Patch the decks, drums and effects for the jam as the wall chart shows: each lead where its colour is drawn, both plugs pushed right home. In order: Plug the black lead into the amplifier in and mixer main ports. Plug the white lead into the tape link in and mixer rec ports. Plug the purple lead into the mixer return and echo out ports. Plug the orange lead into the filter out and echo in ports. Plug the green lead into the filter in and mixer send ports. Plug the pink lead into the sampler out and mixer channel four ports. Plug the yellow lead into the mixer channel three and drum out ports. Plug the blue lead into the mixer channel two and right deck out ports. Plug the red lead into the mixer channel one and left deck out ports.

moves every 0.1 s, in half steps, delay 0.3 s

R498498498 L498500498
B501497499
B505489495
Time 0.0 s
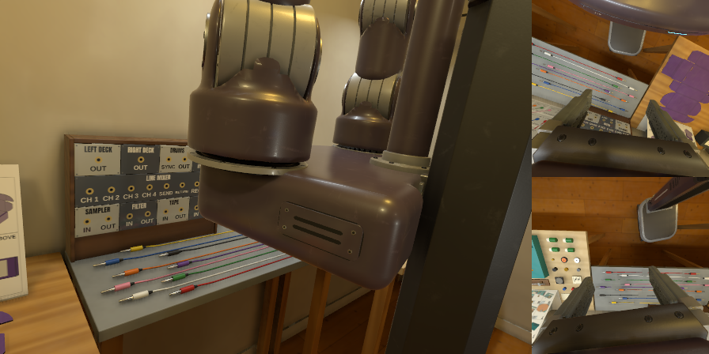C512 R586513464500600500440500420094e560409419 L483502408500600500441500419094e493408349

B510478489
L501500508 B514467484
B517457481
B520449477
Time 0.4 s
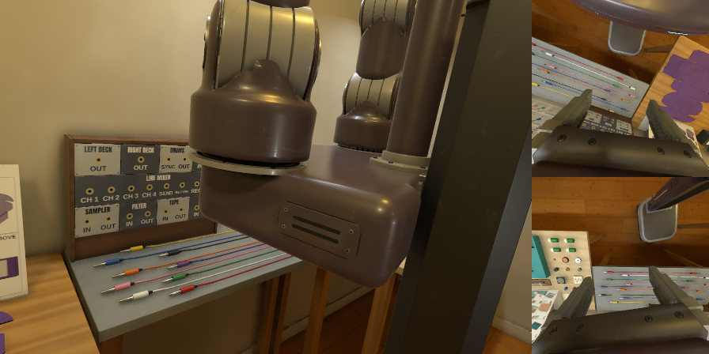C512 R588512465500600501439501421094e560409421 L484502410500600500440500420094e494408352

B522444474
B523441473
B524440473
B523442473
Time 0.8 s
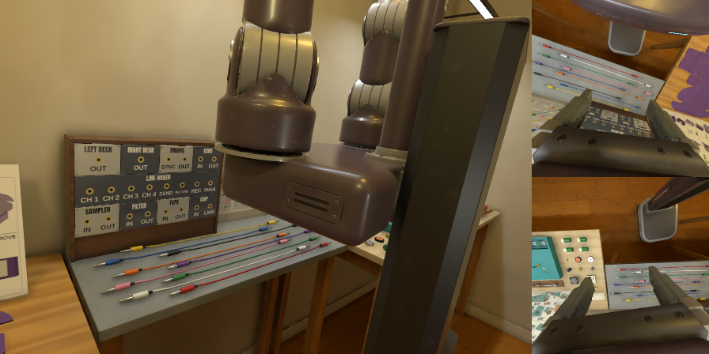C512 R600513484500600500434500425094e569409438 L493502435500600500435500424094e498408373

B522446474
B520451477
B517458481
B513468486
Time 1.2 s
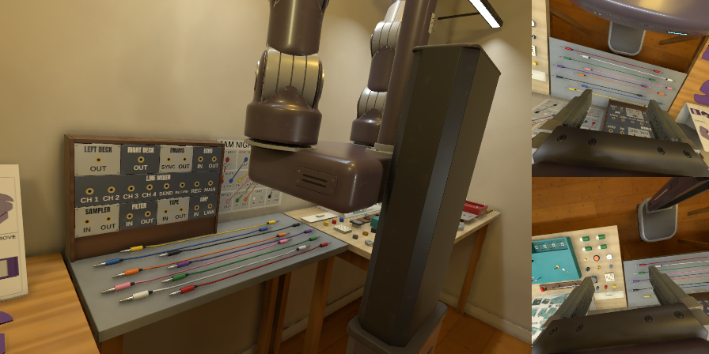C512 R618513505500600500428500430094e583409462 L507502466500600499429499429094e507408402

B508479491
B504491495
hold
hold
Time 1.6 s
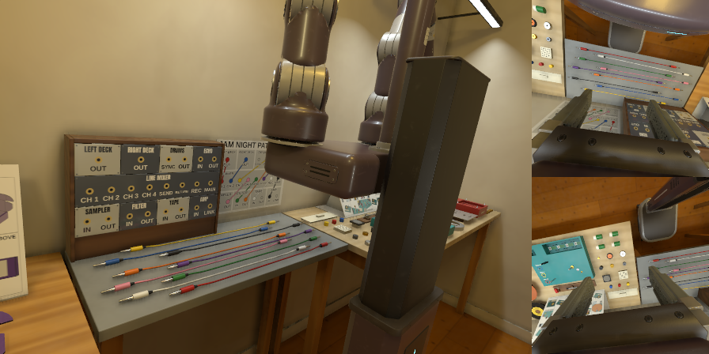C512 R630513518500600500425500434094e593409477 L518502485500600499426499433094e514408423

hold
hold
hold
hold
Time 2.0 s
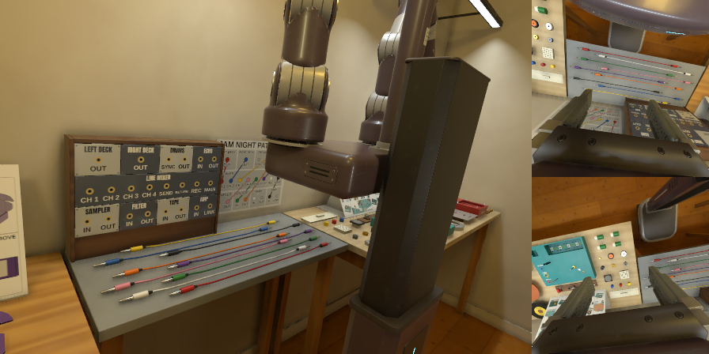C512 R630512517500600500424500435094e595409479 L517502484500600500425500433094e515408425

hold
hold
hold
hold
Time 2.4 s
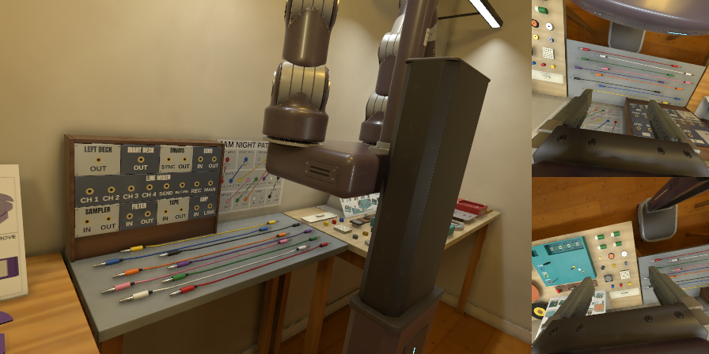C512 R631513519500600500424500435094e595409480 L518502486500600499425499433094e516408426

R500506500e502508502 L500506500e500508500
R500522500e500522500 L500522500e500522500
R498536498e500536500 L498538500e500536502
R498546498e502542502 L498546498e500542504
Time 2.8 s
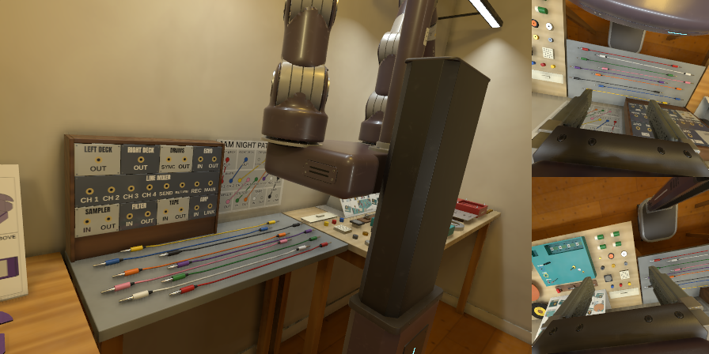C512 R631513518500600500424500435094e595409480 L518502485500600500425500433094e516408426

R498548498e504544504 L498548496e500542504
R498542498e502542502 L498544498e500542502
R498530498e496538496 L498534498e500540496
R498516498e493528493 L498516498e499528492
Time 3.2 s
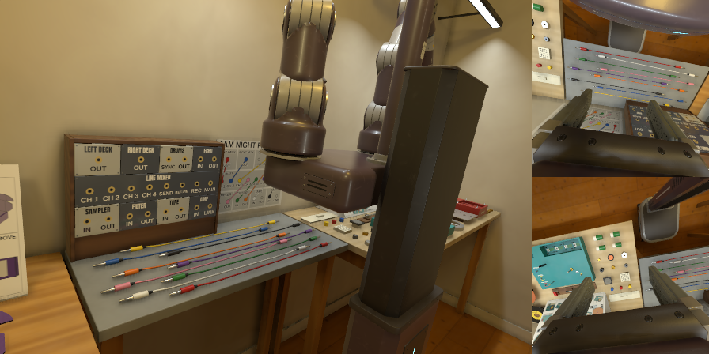C512 R631522518500600500424500435094e596416480 L518511485500600500425500433094e516415426

hold
hold
hold
hold
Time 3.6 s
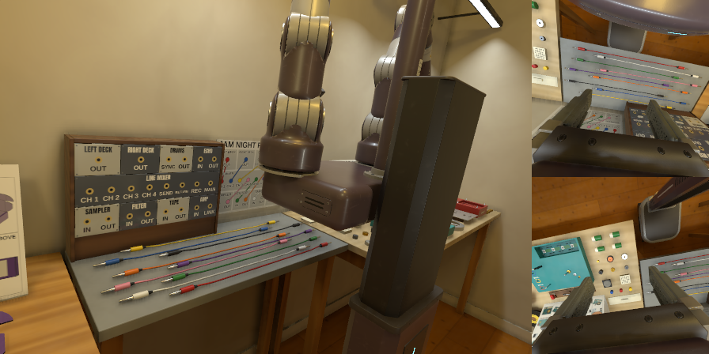C512 R631528518500600500424500435094e595424480 L518517485500600500425500433094e516423426

R488518519506500495460 L478524504508500501460
R479538540515500489460 L455550508518500502460
R465552555521500488460 L439566509524500502460
R459558563527500488463 L429574510528500504468
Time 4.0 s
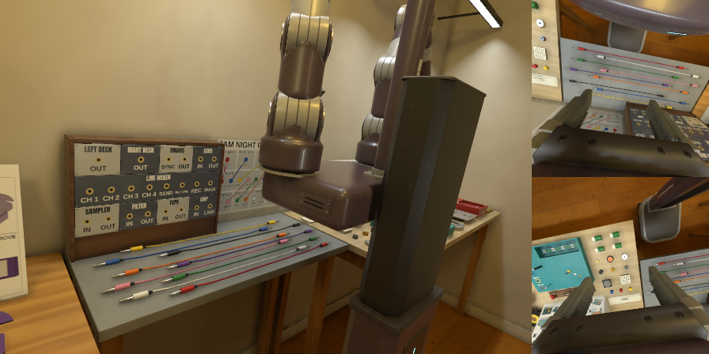C512 R631528519501600501424501435094e595424480 L518517486500600501425500433092e516423426

R450562564529500488500 L423580508529500508500
R449558560529500490500 L426578502529500512500
R456546546526498496500 L440562497523498512500
R463534533522498500500 L454544494517498511500
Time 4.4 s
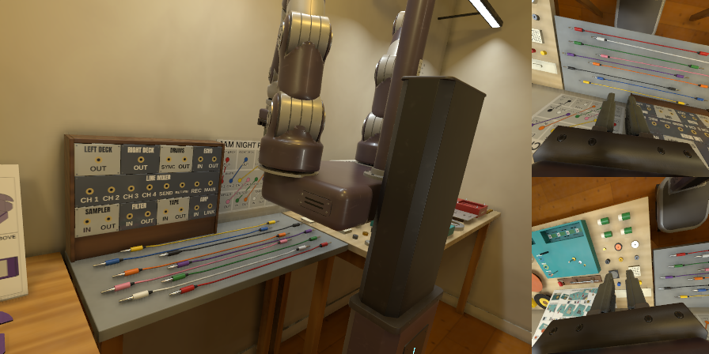C512 R624540532510598516425518436022e596426486 L504533488498598518425511434022e512425429

R464528525518498500500 L460534493513500509500
R464526525516498499500 L460534493513500509500
R466524521514498501500 L460532493513498509500
R470522518514498501500 L467530491511498509500
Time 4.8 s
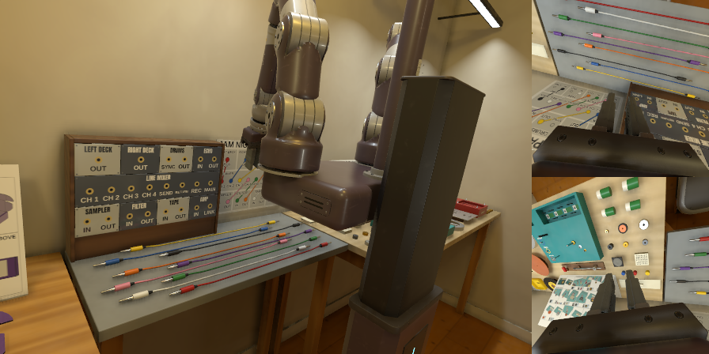C512 R616550541513594532426531440022e597431496 L493546488491594532425515436022e507429437

R473520516514498503500 L471530492509498509500
R473518516512498503500 L471528490507498509500
R473520514512498503500 L471526490507498509500
R467524515516498503500 L467534489509498511500
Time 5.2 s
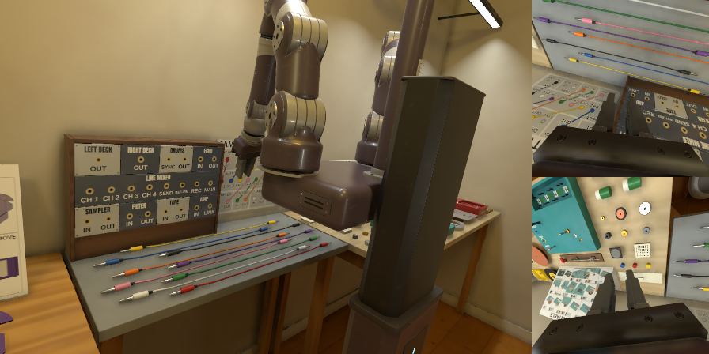C512 R609556546513590541427537442022e596436503 L486553487485590540424516437022e503434441

R448538524522498506500 L449554482515498517500
R434546527525502510500 L442560477516496521500
R436538517519514512500 L457538482511490515500
R445526505513526511500 L477512490503486508500
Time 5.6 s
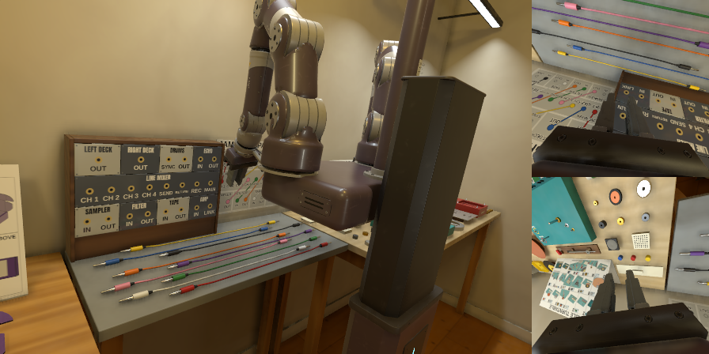C512 R603562550511586550427541446022e594442510 L479560485478586546424515437022e497440447

R452520500511532511500 L487502491499486506500
R454520496509534513500 L489502491498486506500
R452520498509534513500 L487502493498486504500
R450522500507534513500 L486502495500486504500
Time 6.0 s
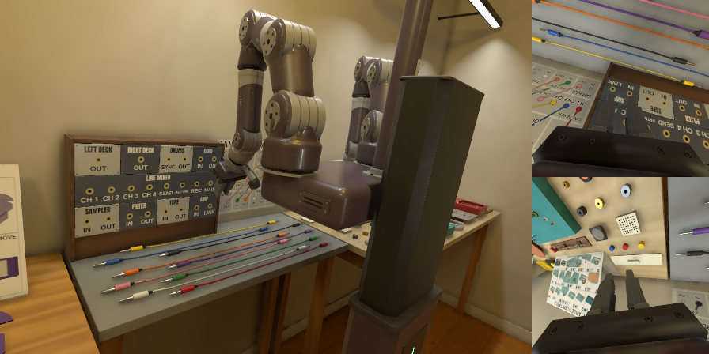C512 R589570554512579559417541462022e584453520 L470567483467581549427511432022e490451454

R450522500507534513500 L486502495500486504500
R450520500507534511500 L487502493498486504500
R452520498507534511500 L487502493498486506500
R452522496509534513500 L489502493499486506500
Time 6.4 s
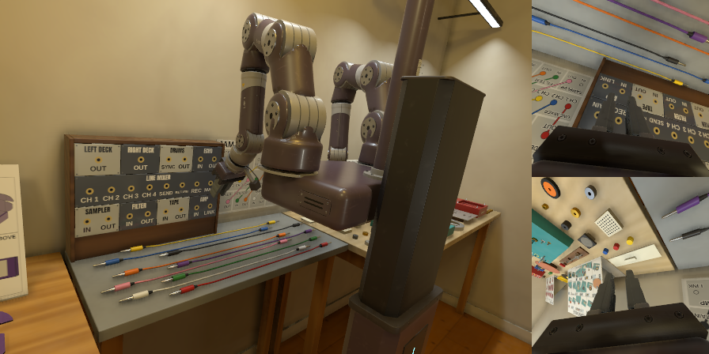C512 R579575554521577560407535488022e567460521 L468568481460580544434508425022e491452455

R452522498509534513500 L489500493500486504500
R452520498507534513500 L489502493498486504500
R450520498507534513500 L487502493498486504500
R452524498507534513500 L487502493500486504500
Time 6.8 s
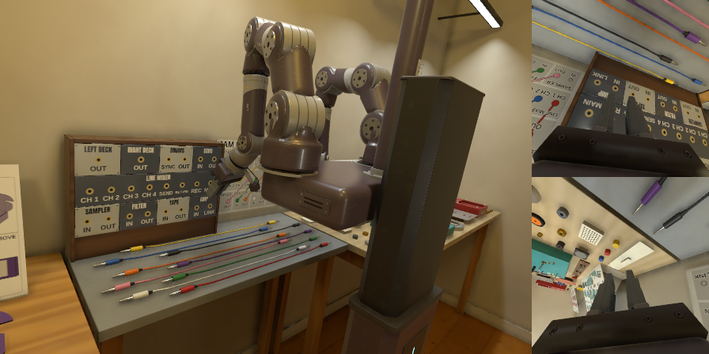C512 R568580555531575558405527515022e552466519 L464569480452579538443505418022e492453458

R454526498507534513500 L488502495499486506500
R454528498507532513500 L488502495498488506500
R458532496507532513500 L489500493498488504500
R464536497507534511500 L491500493500488504500
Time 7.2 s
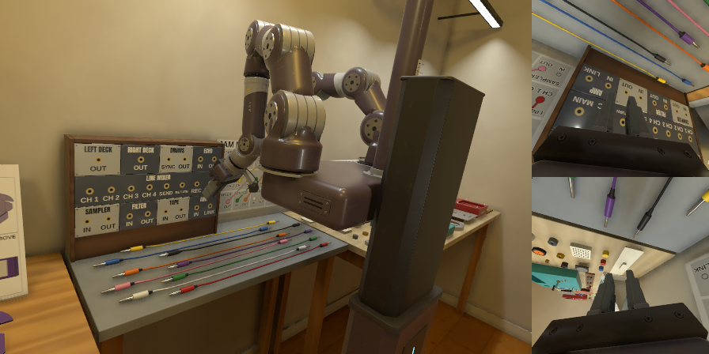C512 R558585555539575553411517541022e541472517 L461570479446578532451503413022e493454459

R470542497507534511500 L494500496500492502500
R476548496507532513500
R484550497505522510500
R492542497503512506500
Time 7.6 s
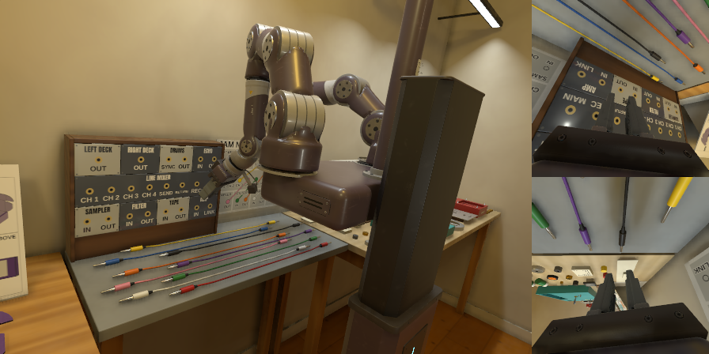C512 R549593555546576547423507564022e533480516 L459570478441577527459500409022e494456461

R498522498502506502500
hold
hold
hold
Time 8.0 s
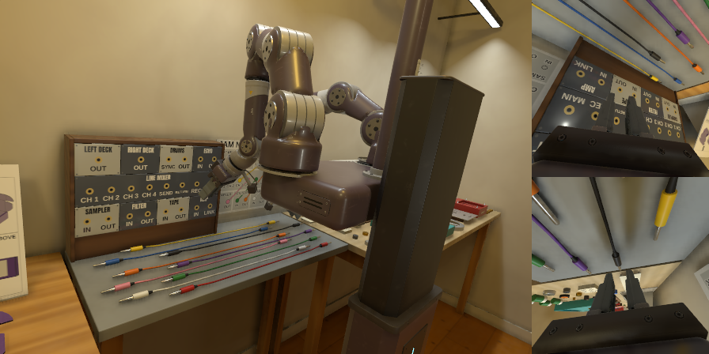C512 R546603554549577542434501575022e530490517 L459570478441577526459500409022e494456462

hold
hold
R502498498
R502496498
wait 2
R504512498
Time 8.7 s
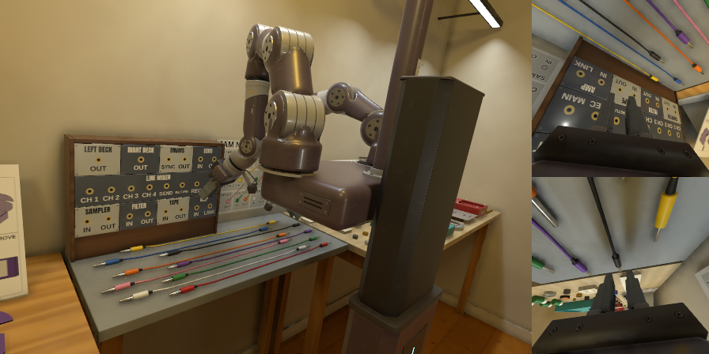C512 R546603554549577542434501575022e530491518 L459570478441577526459500409022e494456462

R506526499
R506530499
R504528498
R502524498
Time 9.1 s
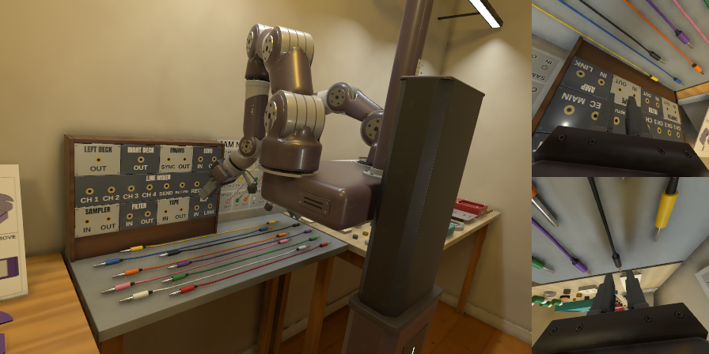C512 R546604554549577542434501575022e530492518 L459570478441577526459500409022e494456462

R500518498
R500510498
hold
hold
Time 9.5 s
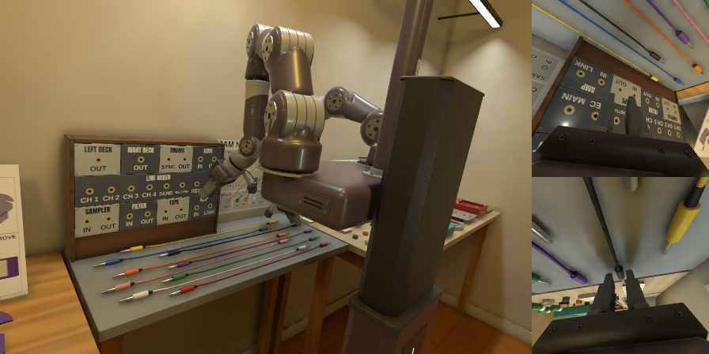C512 R547611554549576542434501575022e529498518 L459570478441577526459500409022e494456462

R502498498500500502478
hold
hold
hold
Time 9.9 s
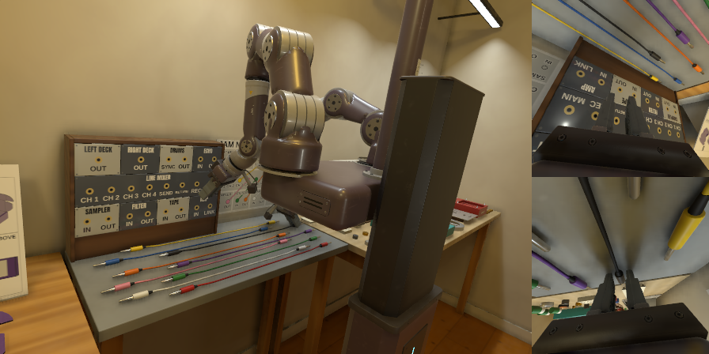C512 R547612554549577542434500575022e529500518 L459570478441577526459500409022e494456462

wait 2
R510466505 L515508507500484500500
R519434510 L531520519500468500500
R534414507 L540526525500462500500
R544402504 L542528526500462500500
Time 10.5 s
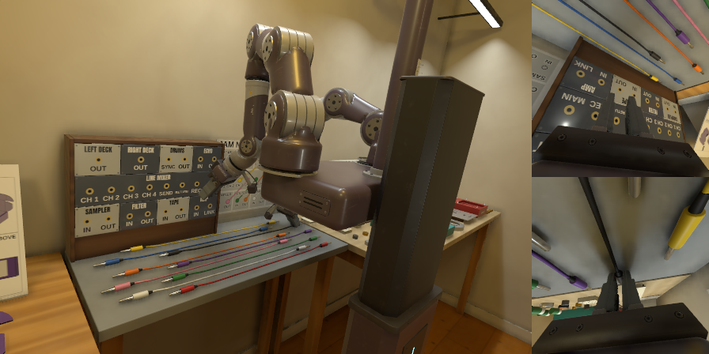C512 R547612554548577542434500575013e530499518 L459570478441577525461500408022e494456462

R548396498 L540528523502462500500
R549396496 L538526521502462500500
R547396496 L538526521500462498500
R546394498 L538528523500462498500
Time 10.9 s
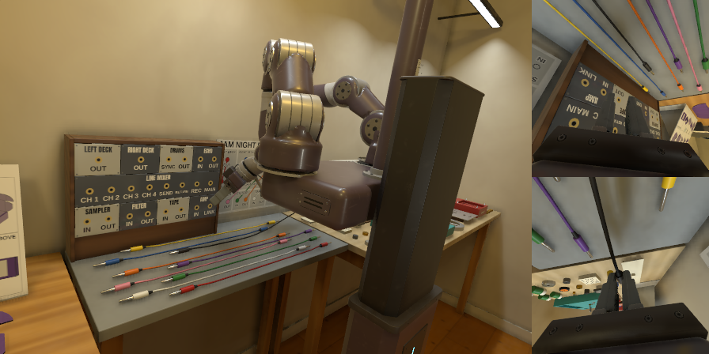C512 R554592556547578542434499575013e535482519 L467576484436576507489500401022e505462471

R548396498 L536530521500462498500
R549396496500502496500 L535530519500462498500
R549396496 L535534519502462500500
R547400496 L533538519502462500500
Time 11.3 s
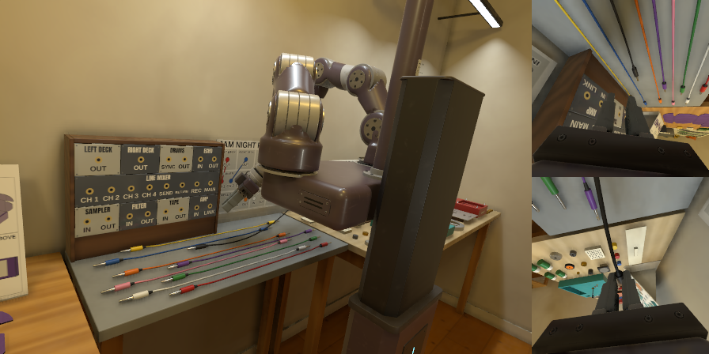C512 R564570556547577542433499575013e546460516 L475583489436576488518500402022e513469478

R539416495 L531546517500466498500
R528436496 L527554514500472498500
R514464497 L517558509502484498500
R504486498 L510556505
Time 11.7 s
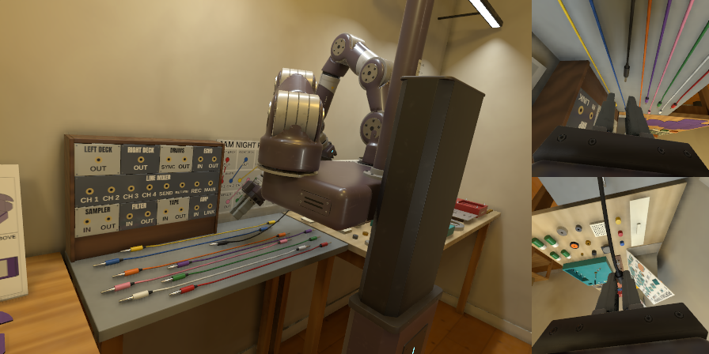C512 R574549555548577542434500575013e559442508 L483591494442576471545500411022e516481483

R500496498 L504534502
L500510500
hold
hold
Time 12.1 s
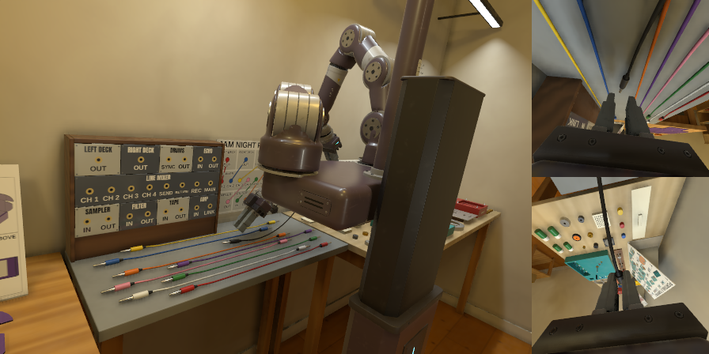C512 R576542555549577542434501575013e564436503 L487603496446576465554499416022e518495486

hold
hold
R498498496
hold
hold
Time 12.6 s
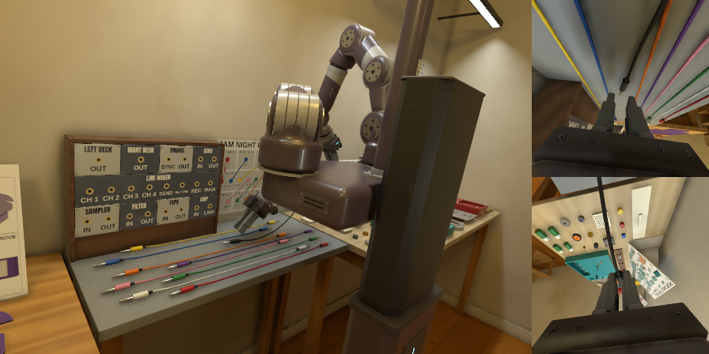C512 R576542555549577542434501575013e564436503 L487603496446577465554500416022e518496486

hold
L497512490500504500500
L493524485500506500500
L493530487500504500500
L497530492
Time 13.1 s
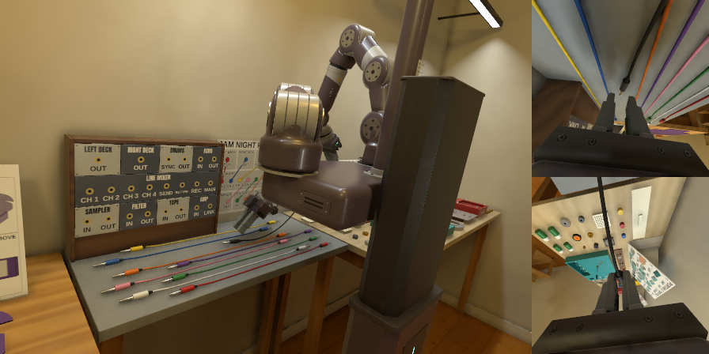C512 R576542555549577542434501575013e564436503 L487603496446577465554500416022e518496486

L500526496
L500518498
L500510498
L500502496502502500500
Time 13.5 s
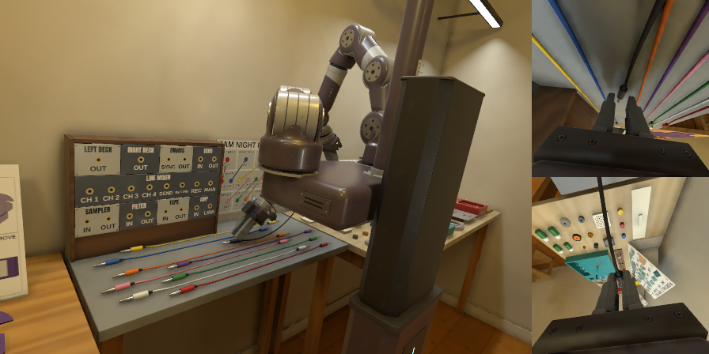C512 R576542555549577542434501575013e564436503 L485610494445577467551500414022e517501486

hold
L500498498
L500498500500500500500
L500498498500500500478
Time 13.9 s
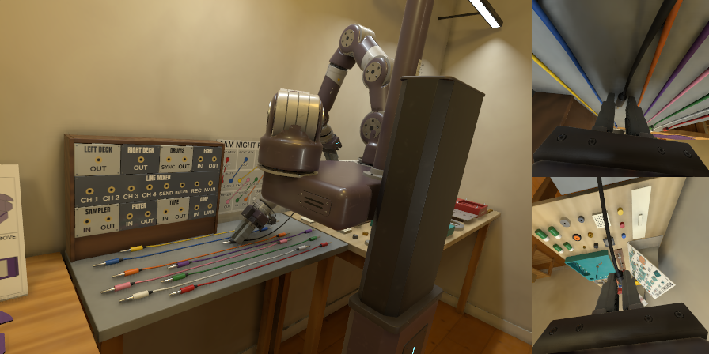C512 R576542555549577542434501575013e564436503 L485612494445577467551500414022e517503486

hold
hold
hold
hold
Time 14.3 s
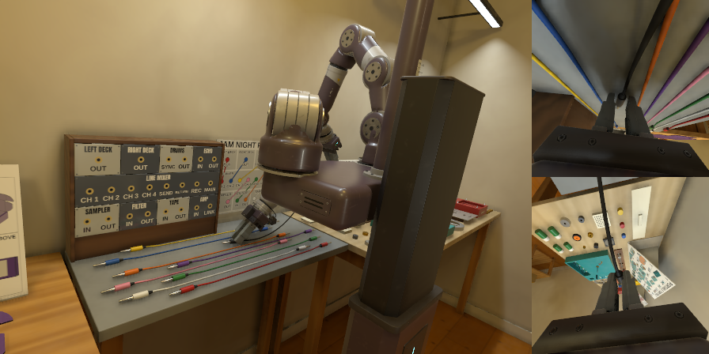C512 R576542555549577542434501575013e564436503 L486612494445577468551500414020e518503486

hold
L504480502500508500500
L509460507500516500500
L511456507500526500500
L510458505500532502500
L507460507500534502500
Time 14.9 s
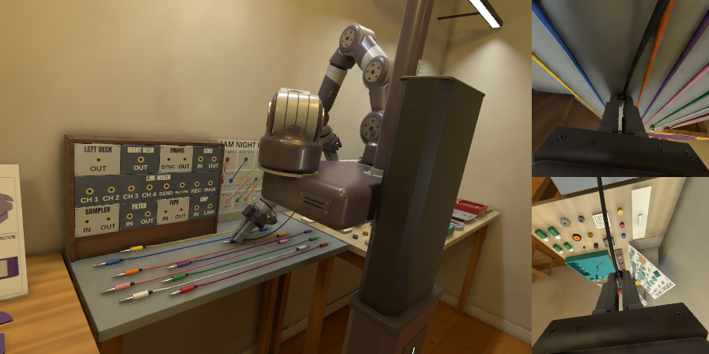C512 R576542555549577542434501575013e564436503 L486611494444577469548500412012e518502486

R494498496502498500500 L503460508500536500500
R473506488502486500500 L501460508500536500500
R450516480500472500500 L499458508500536500500
R438520477500464502500 L496458506498536502500
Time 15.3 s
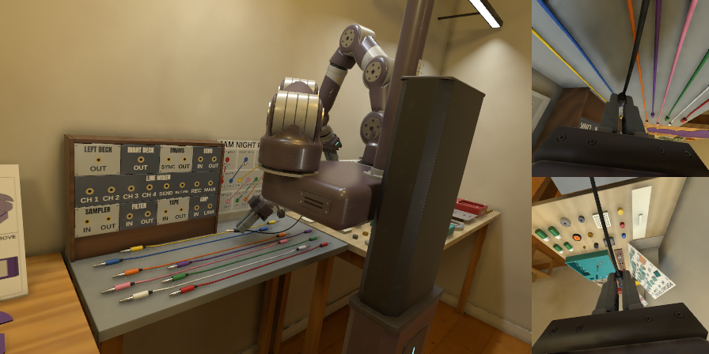C512 R576542555549577542434501575013e564436503 L488602496438577483527501404012e522491484

R434520474500462502500 L492462503500536502500
R432520472498462502500 L484466495500534502500
R432520470498462500500 L477472486500534500500
R432520468500462500500 L474480478500536500500
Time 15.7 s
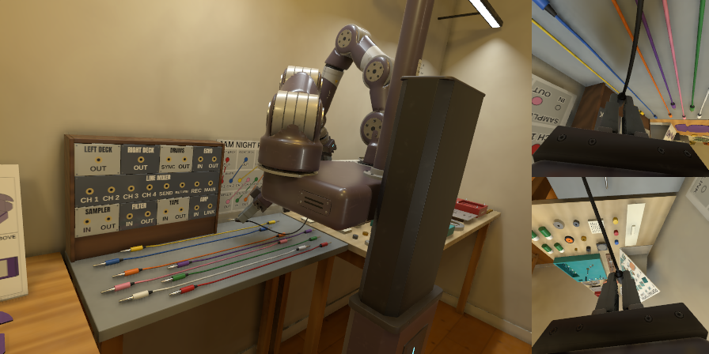C512 R567546552541576550422500563013e560437501 L488593499436577500500500400012e524481481

R433520466500462502500 L472486474500536502500
R435518464500462502500 L472490474500536502500
R435516462500462502500 L472494474500536500500
R435516462498462502500 L472496472500536500500
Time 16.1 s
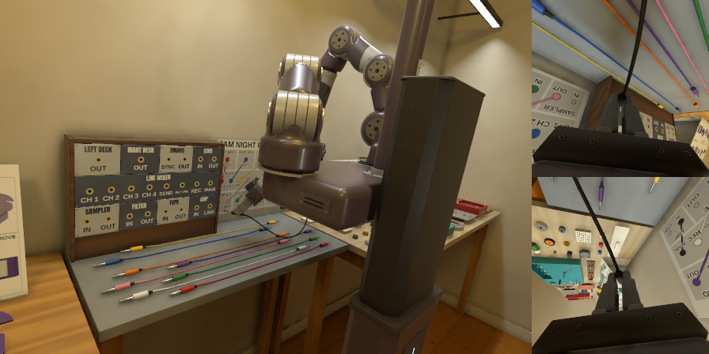C512 R552550547526576559408501539013e554440496 L483587497438577518473500404012e519473478

R435516460498462502500 L472498472500536500500
R437516459500462502500 L474498472500536502500
R437514457500462500500 L472498472502536502500
R440512455498462500500 L462498469502528500500
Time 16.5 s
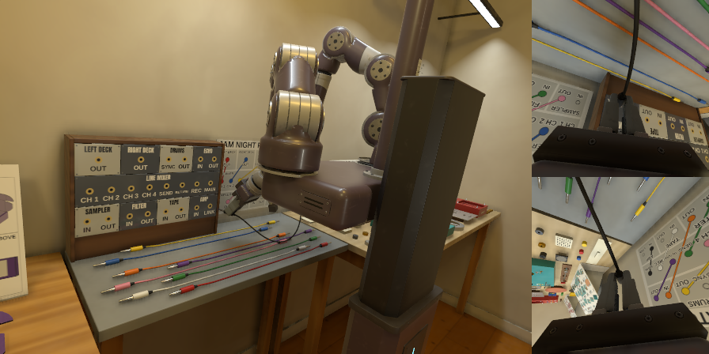C512 R538554540508576564401500512013e549443492 L477586491445577534448500415012e509472474

R440512455498462502500 L451500468500520500500e404504468
R440512453500462502500 L447498486500512500500
R440512453500460500500 L451498504
R440512455498460500500 L471498510
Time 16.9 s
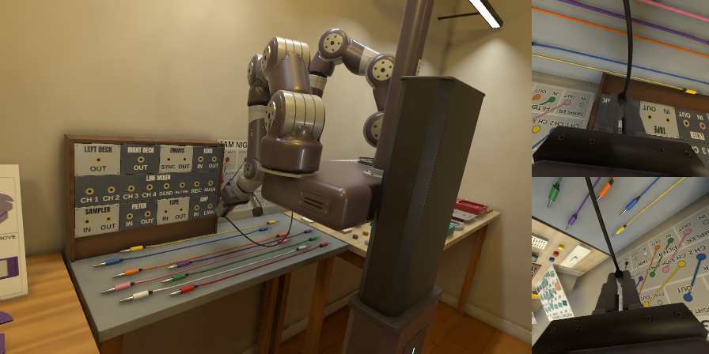C512 R524558531490577564401501484013e545446487 L470586485455577546428500431012e493473469

R442510455498462502500 L492498503
R442512453500462502500
R444512453500464502500
R445510457498474500500
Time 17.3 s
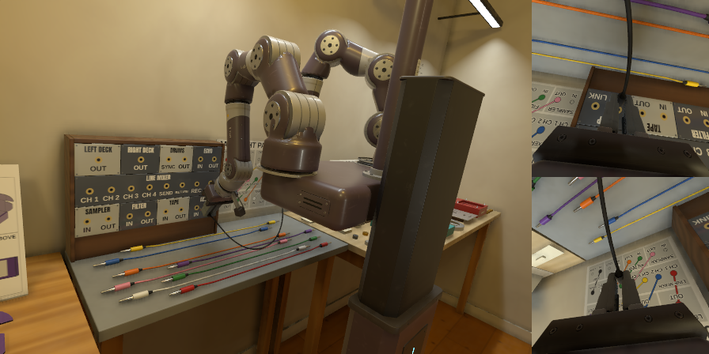C512 R510561521473577558410501457013e541449482 L461586485458577549424500435012e481473464

R455508462498484500500
R474504478
R493500491
hold
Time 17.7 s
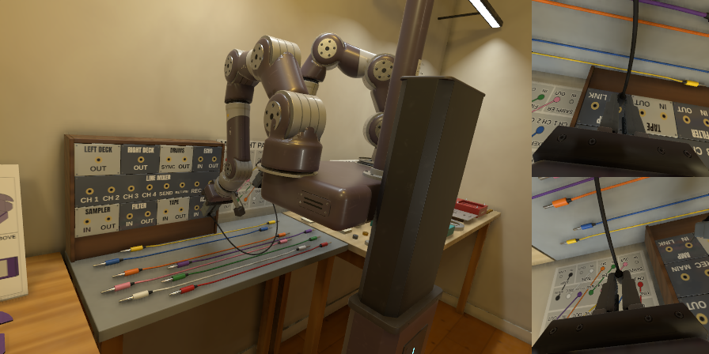C512 R498564512460577550423501437013e538452479 L461586485458577549425500434012e481473464

hold
R502498500
hold
R502498500 L502498500
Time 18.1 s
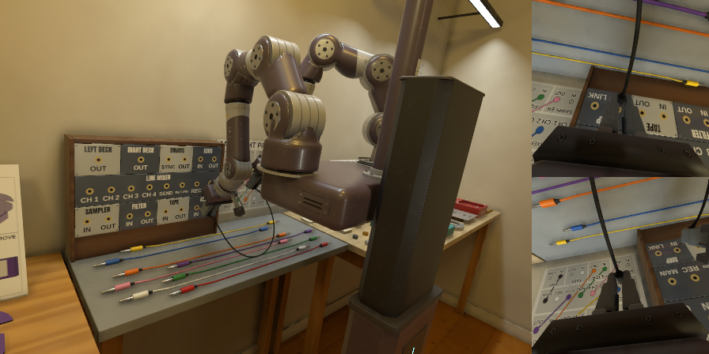C512 R494565509458577548425500434013e536453477 L461586485458577549424500434012e481473464

R504498502 L504498500
hold
hold
hold
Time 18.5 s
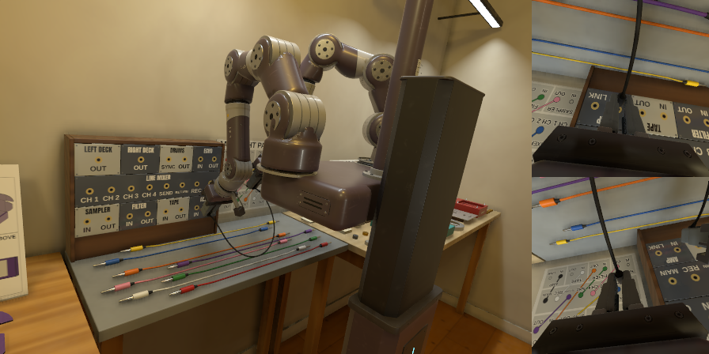C512 R494565510458577548425500434013e536453477 L461586485458577549425500434012e481473464

R500500498 L498498500500498500500
L494500499500496500500
L490500505
L487498513
L489496515
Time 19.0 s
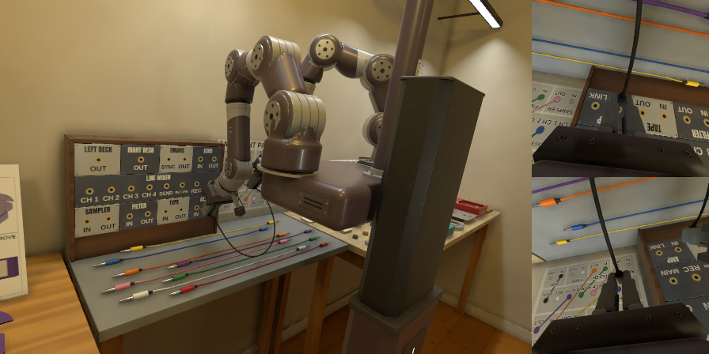C512 R495565510458577548425500434013e536453478 L461586485458577548425500434012e481472464

L491496513
L496498506
L500498502500500500500
hold
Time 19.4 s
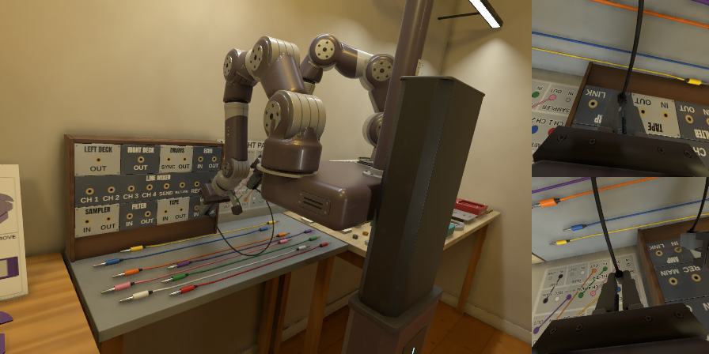C512 R494565510458577548425500434013e536453478 L458586487457577548426500433012e480472464

hold
L493498507
L487498515
L484498519
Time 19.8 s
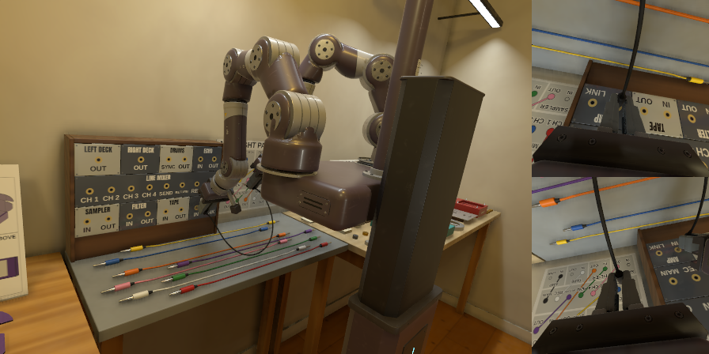C512 R494565510458577548425500434013e536453478 L457586488457577547426500433012e480472464

L482498521
L480496524
L476496528
L480496524
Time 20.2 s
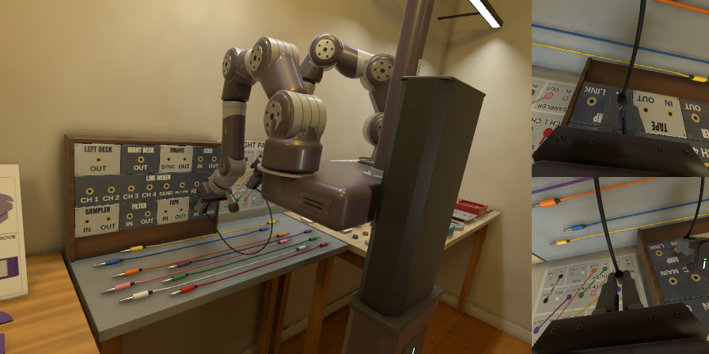C512 R495565510458577548425500434013e536453478 L455586490458577547426500433012e479472464

hold
hold
hold
L493496509
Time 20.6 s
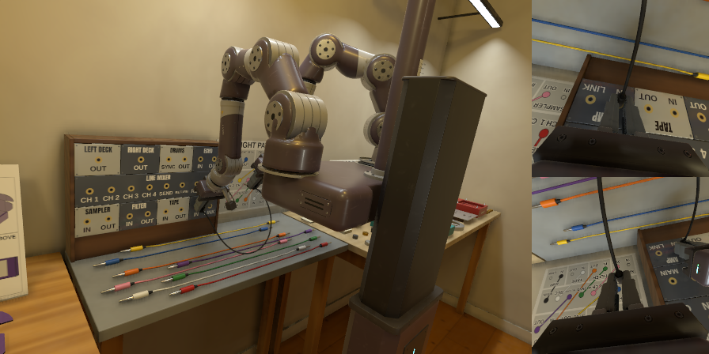C512 R495565509458577548425500434013e536453478 L453586493459579546426500433012e479471464

L498498504506500504515
L498498502504500502510
L498498502502500502500
hold
L506494495
